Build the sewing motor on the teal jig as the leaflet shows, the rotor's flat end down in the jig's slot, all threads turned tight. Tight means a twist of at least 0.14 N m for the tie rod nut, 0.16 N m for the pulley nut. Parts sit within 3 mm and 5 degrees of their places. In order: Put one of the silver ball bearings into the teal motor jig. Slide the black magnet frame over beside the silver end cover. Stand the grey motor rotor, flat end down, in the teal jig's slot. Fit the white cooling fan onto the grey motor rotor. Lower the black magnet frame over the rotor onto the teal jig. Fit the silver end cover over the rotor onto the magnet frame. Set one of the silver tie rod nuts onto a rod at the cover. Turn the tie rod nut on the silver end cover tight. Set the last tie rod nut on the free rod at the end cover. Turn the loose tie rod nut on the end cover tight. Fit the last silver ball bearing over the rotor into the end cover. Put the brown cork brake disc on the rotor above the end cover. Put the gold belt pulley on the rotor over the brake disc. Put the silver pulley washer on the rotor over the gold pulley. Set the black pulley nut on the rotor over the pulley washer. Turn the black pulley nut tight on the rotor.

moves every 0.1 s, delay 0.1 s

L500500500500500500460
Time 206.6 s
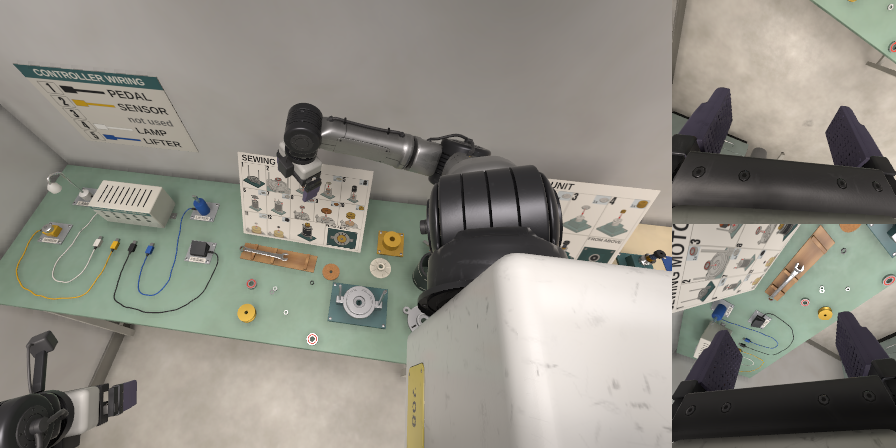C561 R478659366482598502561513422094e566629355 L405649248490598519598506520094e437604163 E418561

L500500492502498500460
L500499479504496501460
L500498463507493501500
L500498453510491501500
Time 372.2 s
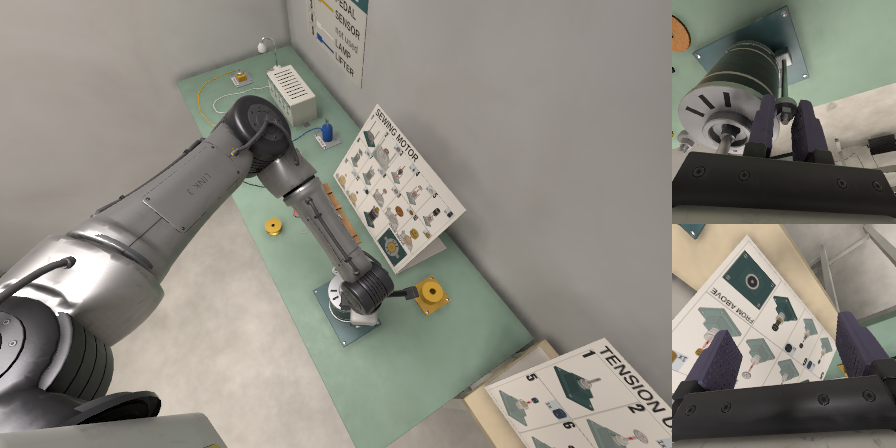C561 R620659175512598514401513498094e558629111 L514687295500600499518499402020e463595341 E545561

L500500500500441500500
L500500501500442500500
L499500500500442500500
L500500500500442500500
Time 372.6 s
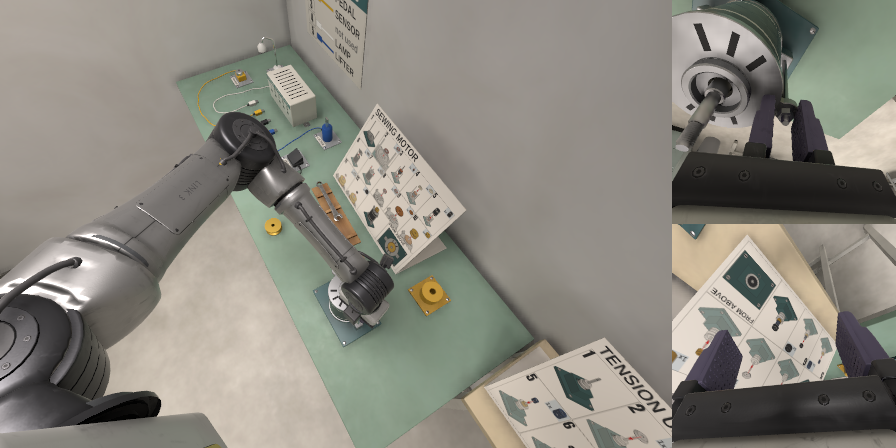C561 R620659175512598514401513498094e558629111 L513686295500600500587499450020e456603340 E545561

L500500500500441500500
L500501500500441500500
L500501500500442500500e489516494
L500500500500442500500
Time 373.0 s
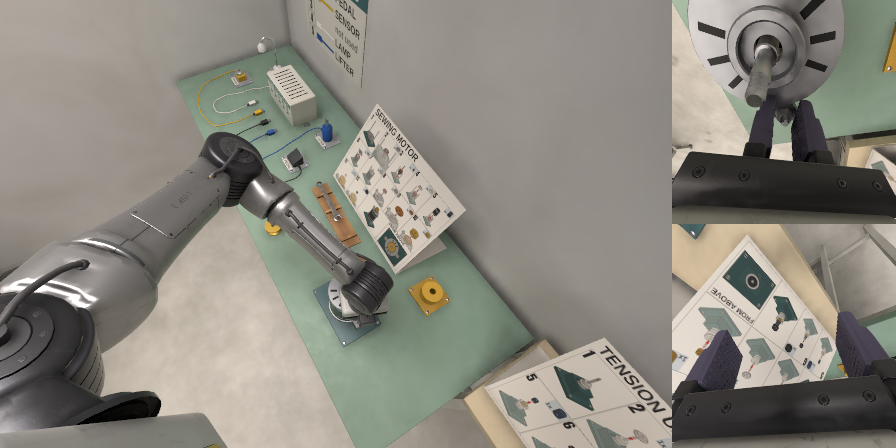C561 R620659175512598514401513498094e558629111 L513686295500600500594500535020e450611337 E545561

L500500500500442500500
L500500500500441500500
L500500500500441500500e490516492
L500500500500441500500
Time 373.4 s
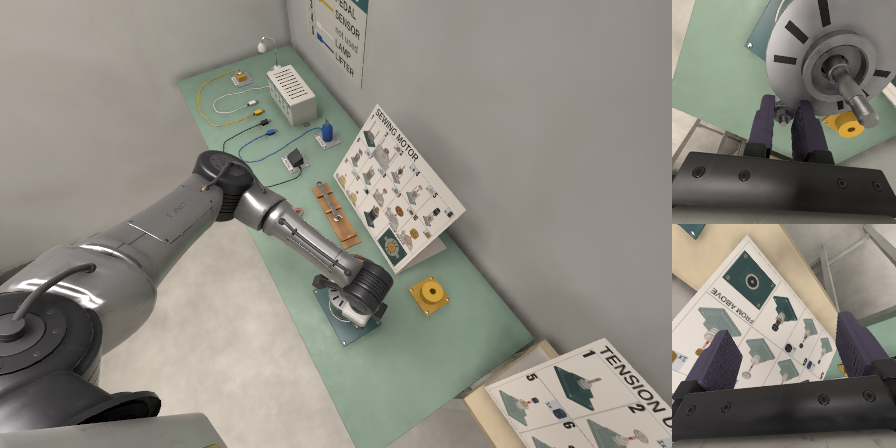C561 R620659175512598514401513498094e558629111 L514686295500600500533500594020e445618334 E545561

L500500500500442500500
L499501500500442500500
L500501500500442500500e490516488
L500500500500442500500
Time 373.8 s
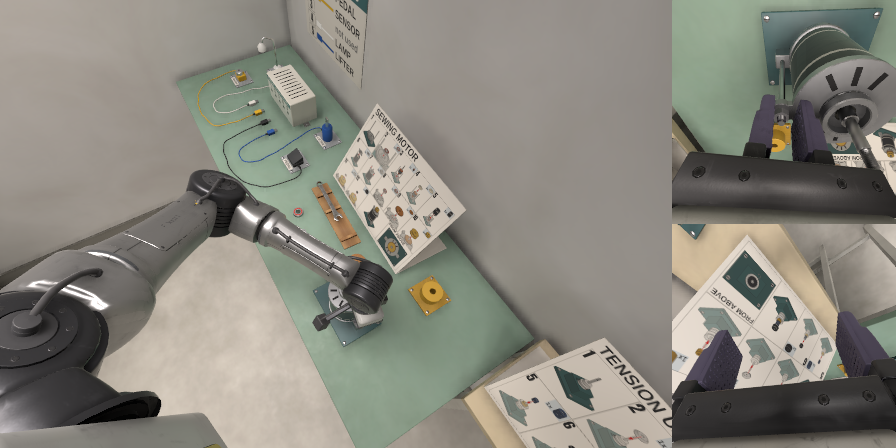C561 R620659175512598514401513498094e558629111 L513686295500600500449500586020e440626329 E545561

L500500500500442500500
L500500499500441500500
L500500500500445500480e493516487
L500500500500466500500
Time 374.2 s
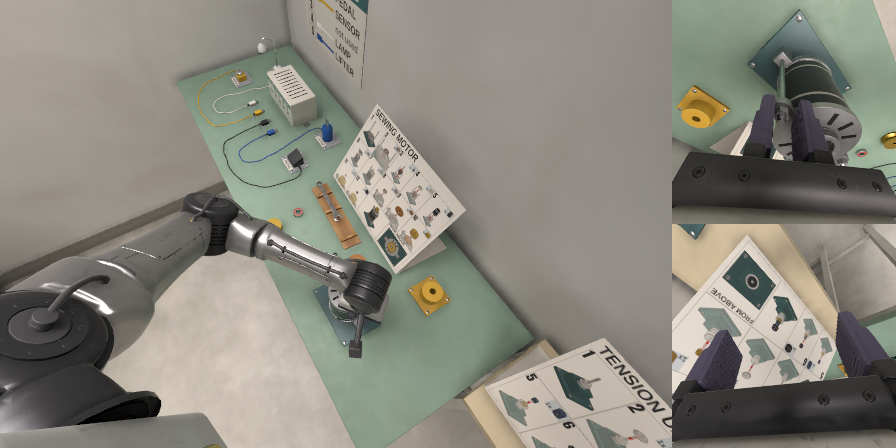C561 R620659174512598514401513498094e558629111 L514687295500600499402500519020e437634322 E545561

L500500501501488500500
hold
hold
hold
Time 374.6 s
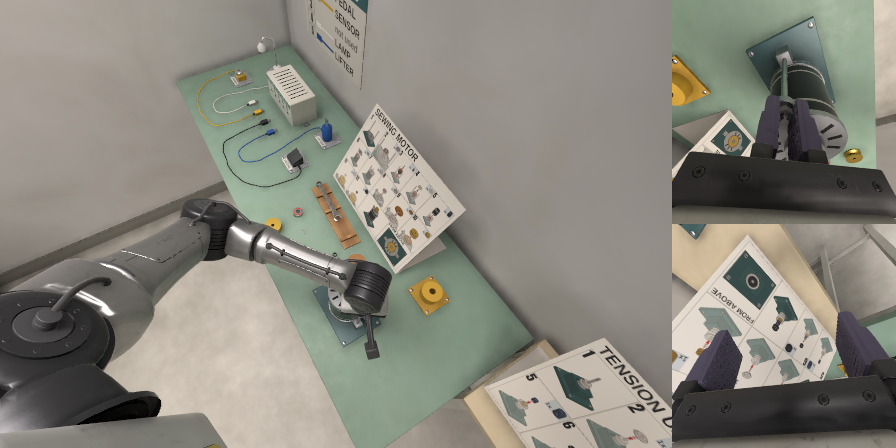C561 R620659175512598514401513498094e558629111 L514686295500600500400500508012e436634322 E545561

L498500500500504500500
L498500500500524500500
L498500500500545500500
L498500500500555501500
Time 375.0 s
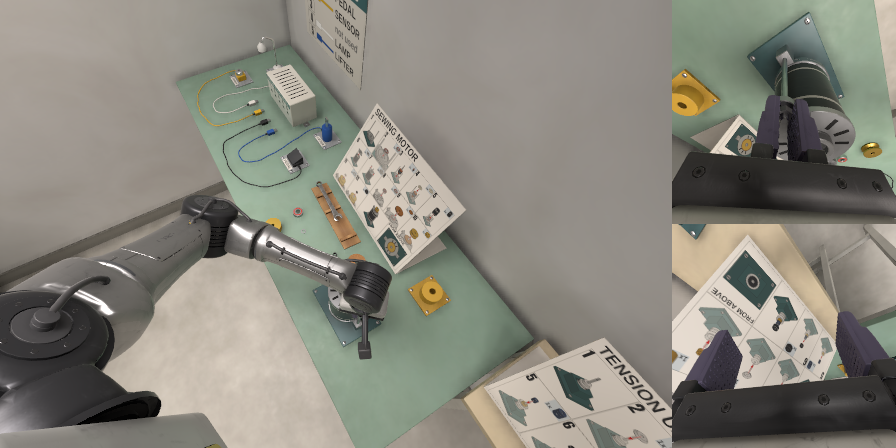C561 R620659175512598514401513498094e558629111 L514686295501600500408501540012e437631324 E545561

L498500500500557501500e510480516
L497500500500558501500
L497500500500558501500
L497500500501558501500
